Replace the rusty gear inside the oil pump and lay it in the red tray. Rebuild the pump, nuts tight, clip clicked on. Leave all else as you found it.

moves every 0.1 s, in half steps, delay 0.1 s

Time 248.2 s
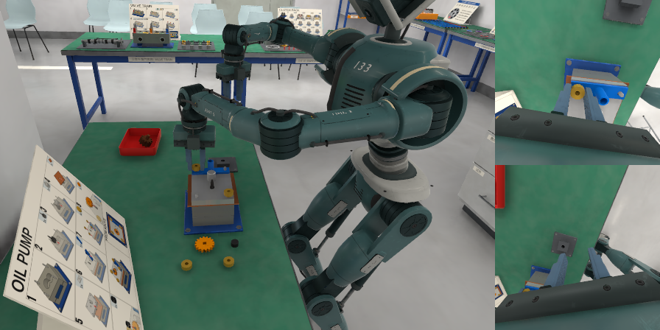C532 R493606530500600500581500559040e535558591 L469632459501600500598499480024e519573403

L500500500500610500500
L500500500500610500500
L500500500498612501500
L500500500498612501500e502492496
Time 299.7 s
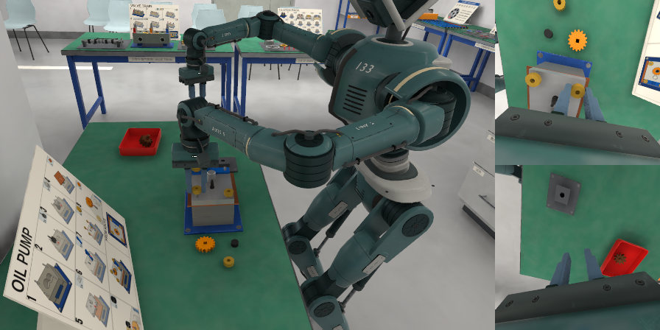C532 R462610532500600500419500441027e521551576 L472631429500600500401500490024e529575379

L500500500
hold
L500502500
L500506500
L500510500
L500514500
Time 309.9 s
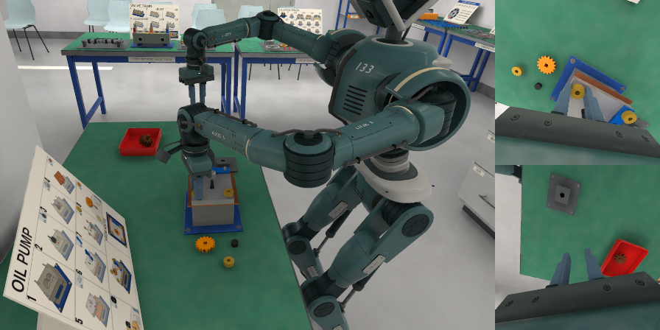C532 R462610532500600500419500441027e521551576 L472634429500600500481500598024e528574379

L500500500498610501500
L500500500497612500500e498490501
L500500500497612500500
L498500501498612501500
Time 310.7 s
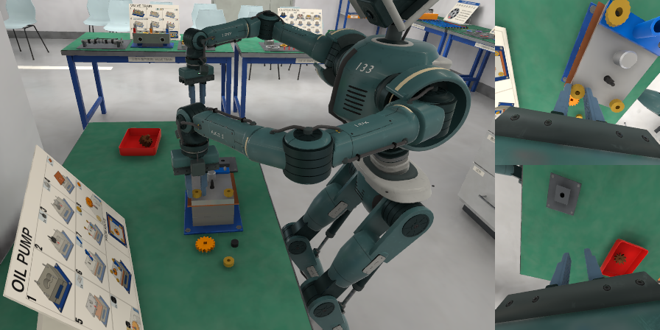C532 R462610532500600500419500441027e521551576 L472634429501600500600499509024e528572379

L498500501500612503500
L498500501500612503500e498494501
L500500500500612503500
L500500500500610503500
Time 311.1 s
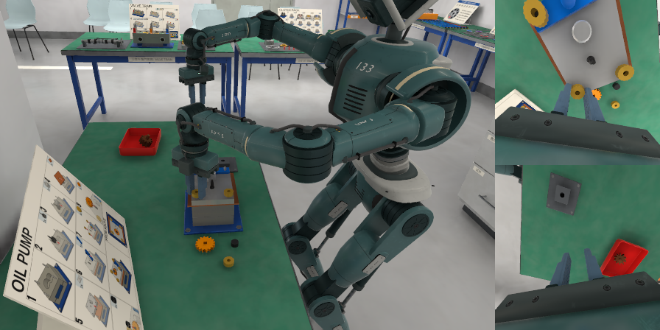C532 R462610532500600500419500441027e521550576 L472634429501600500574499433024e528571379

L500500500500610503500
L500500500500612500500e498494501
L500500500500604500500
L500500500500564500500
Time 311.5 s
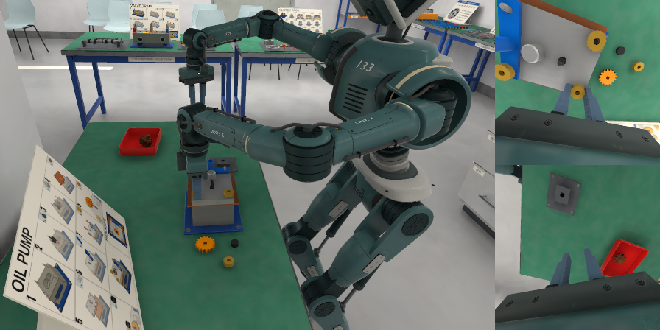C532 R462610532500600500419500441027e521550576 L472634429500600500491500400024e528571379

hold
L500500500500504500500
hold
hold
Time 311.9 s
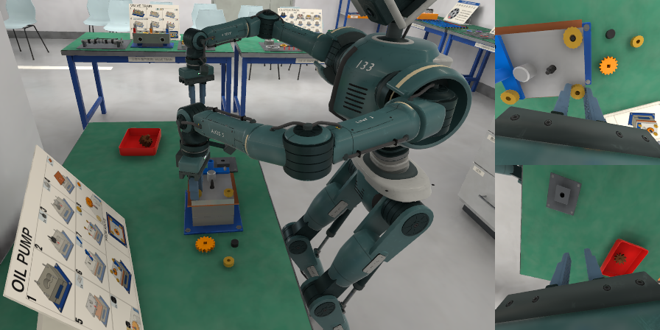C532 R462610532500600500419500441027e521550576 L472634429501600500481500402024e528571379

L500500500500500500510
hold
hold
hold
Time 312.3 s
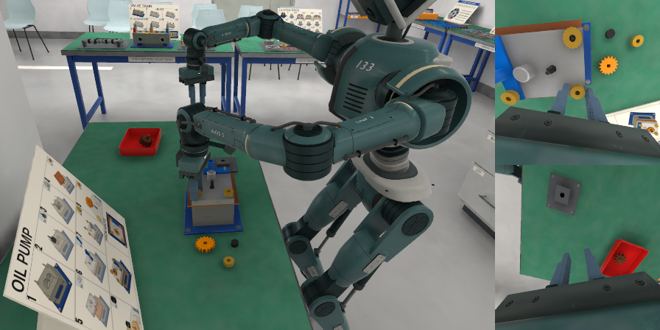C532 R462610532500600500419500441027e521550577 L472634429501600500481500402034e528571379

L500500500500492500500
L500500500500452500500
L500500500500412500500e498498501
L500500500500394500500
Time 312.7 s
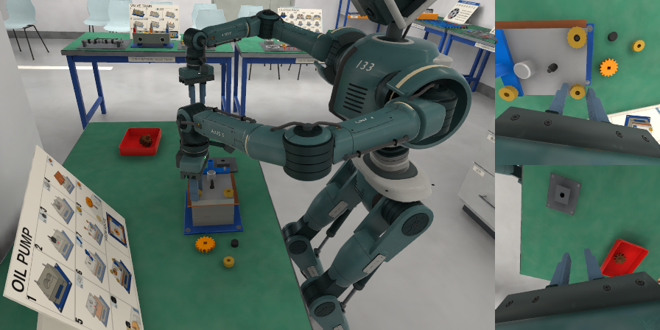C532 R462610532500600500419500441027e521550576 L472634429500600500515500401034e528571379

L500500500500390500500
L500500500500388500500
L500500500500388500500e498500501
L500500500502390499500
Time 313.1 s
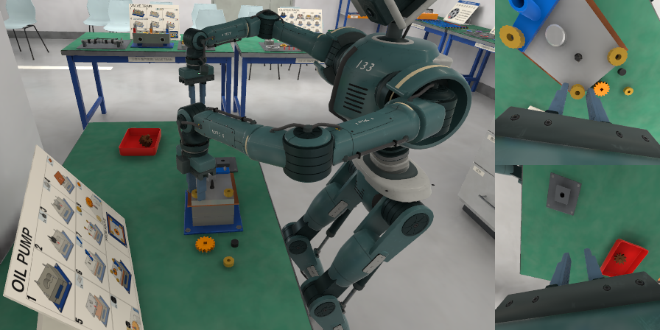C532 R462610532500600500419500441027e521550576 L472634429500600500583500445034e528572379

L500500500503390500500
L500500500500388500500e500500500
L500500500500388500500
L498500501500388500500
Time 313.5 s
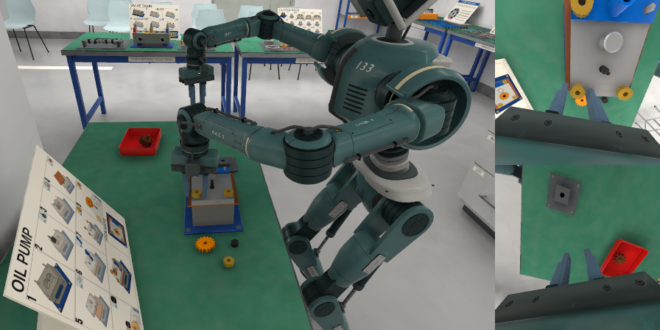C532 R462610532500600500419500441027e521551576 L472634429500600500597500525034e528572379

L500500500502390499500e500502500
L500500500502390499500
L500500500500390500500
L500500500500390500500e502500499
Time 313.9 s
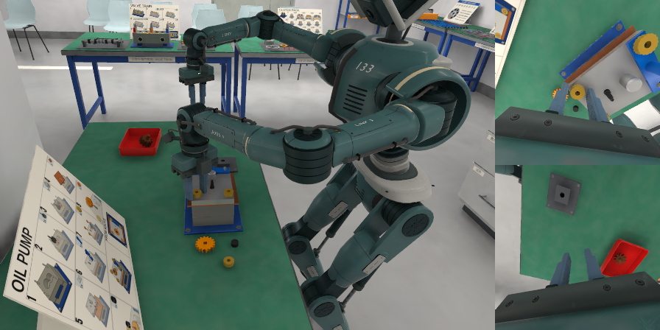C532 R462610532500600500419500441027e521551576 L472634429500600500556500583034e528573379

L500500500502388499500
L500500500502388499500
L502502499500388500500
L500500500500390500500e502500499
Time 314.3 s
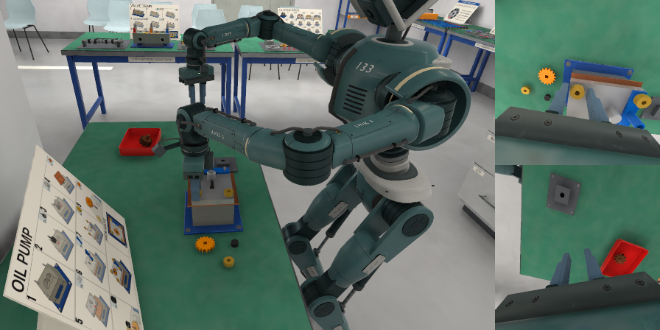C532 R462610532500600500419500441027e521551576 L472634429500600500466500594034e528574379

L500500500500390500500
L500500500501390502500
L500500500503388500500
L500500500502388499500e500500500
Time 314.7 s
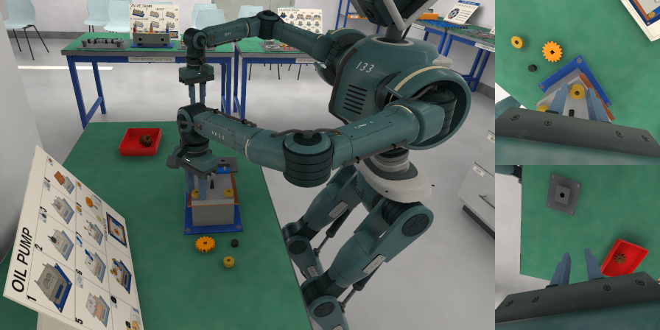C532 R462610532500600500419500441027e521551576 L472634429500600500408500539034e529575379

L500500500500396500500
L500500500500434500500
L500500500
hold
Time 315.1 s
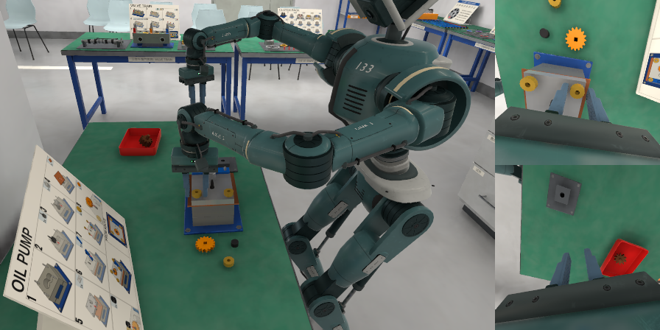C532 R462610532500600500419500441027e521551576 L472634429500600500401500490034e528575379

L500500500500500500500
hold
hold
L500500500500500500465
hold
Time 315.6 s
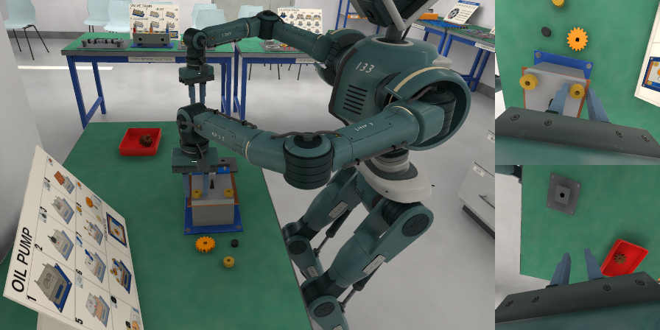C532 R462610532500600500419500441027e521551576 L472634429500600500401500490032e528575379

hold
hold
L500500500500508500500
L500500500500546500500
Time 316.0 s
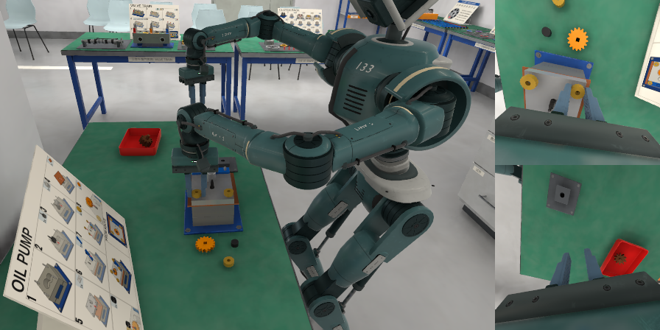C532 R462610532500600500419500441027e521551576 L472634429500600500400501496024e528575379

L500500500498588501500
L500500500498608501500
L500500500498612501500e500488497
L500500500500612500500
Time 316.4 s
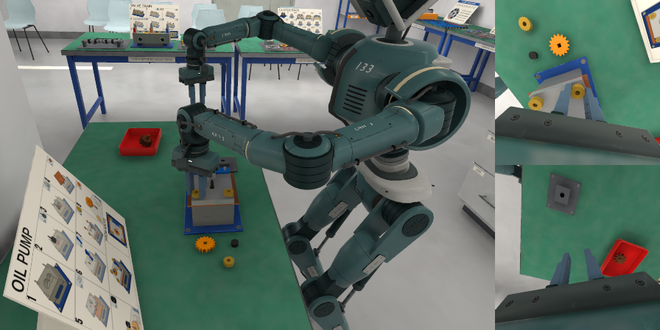C532 R462610532500600500419500441027e521551576 L472634429500600500427500568024e528574379

L500500500500612500500
L500500500500610500500
L500500500498610501500e498496501
L500500500498612501500
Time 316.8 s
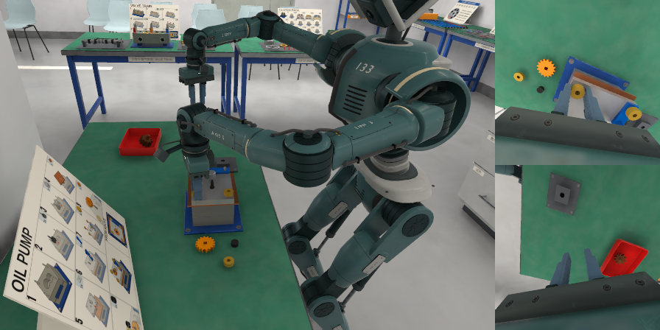C532 R462610532500600500419500441027e521551576 L472634429500600500491500600024e528574379

L500500500500612500500
L500500500500612500500e497494503
L500500500500612500500
L500500500498612501500
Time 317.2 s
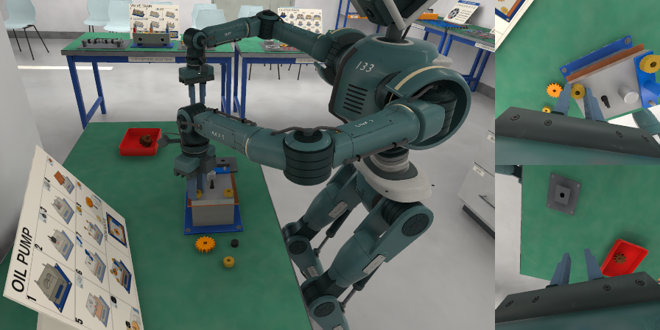C532 R462610532500600500419500441027e521550576 L472634429500600500568499574024e528573379

L500500500498612501500e497496503
L500500500498612501500
L500500500498612501500
L500500500498610501500e500490497
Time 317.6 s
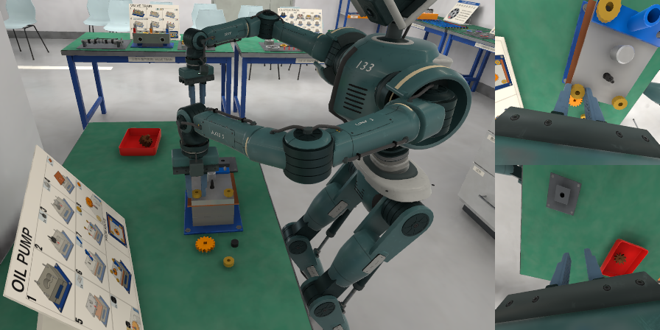C532 R462610532500600500419500441027e521550576 L472634429501600500600499499024e528573379

L500500500498610501500
L500500500498610501500
L500500500501610502500
L500500500501612502500e498498501
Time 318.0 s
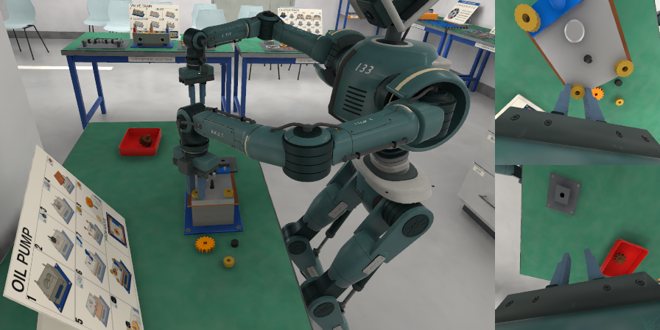C532 R462610532500600500419500441027e521551576 L472634429501600500559500419024e528572379

L500500500500612503500
L500500500500612503500
L500500500500602500500
L500500500500564500500e497496503
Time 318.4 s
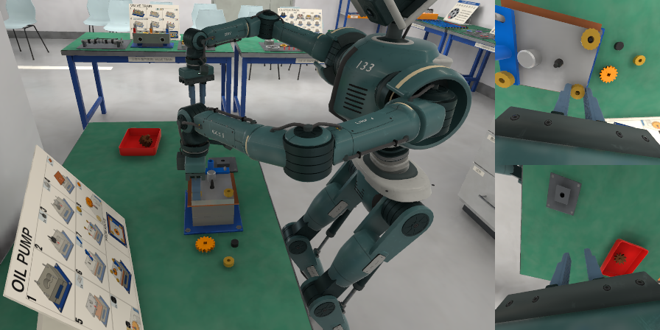C532 R462610532500600500419500441027e521550576 L472634429500600500492500400024e528572379

L500500500500524500500
hold
hold
L500500500500500500510
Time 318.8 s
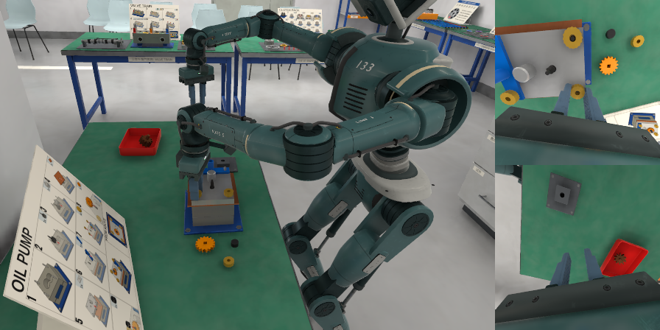C532 R462610532500600500419500441027e521550576 L472634429500600500481500402024e528571379

hold
hold
hold
L500500500500492500500
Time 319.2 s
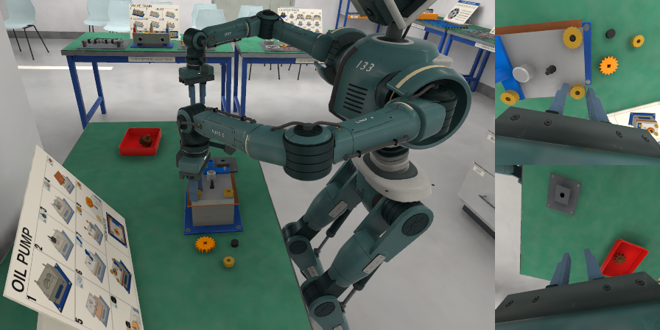C532 R462610532500600500419500441027e521550576 L472634429500600500482500402034e528571379

L500500500500454500500
L500500500500412500500
L500500500500392500500e498500501
L500500500500388500500
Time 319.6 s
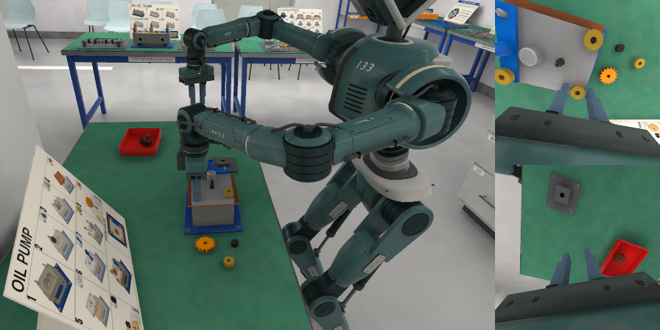C532 R462610532500600500419500441027e521550576 L472634429500600500535500406034e528571379

L500500500502388499500
L500500500502390499500e500500500
L499500498500390500500
L498500501500388500500
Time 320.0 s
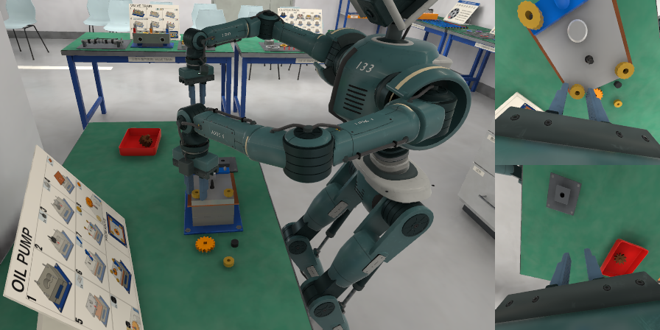C532 R462610532500600500419500441027e521551576 L472634429500600500593500463034e528572379

L501500502500388500500e502500499
L500500500500390500500
L500500500502388499500
L500500500502388499500
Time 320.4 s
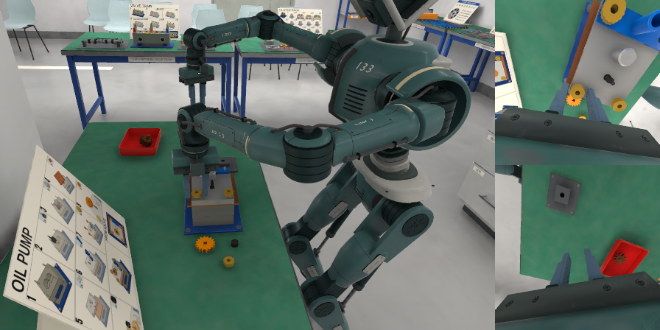C532 R462610532500600500419500441027e521551576 L472634429500600500590500544034e528573379

L500500500500390500500e500500500
L500500500500390500500
L500500500502388499500
L500500500502388499500e503500497
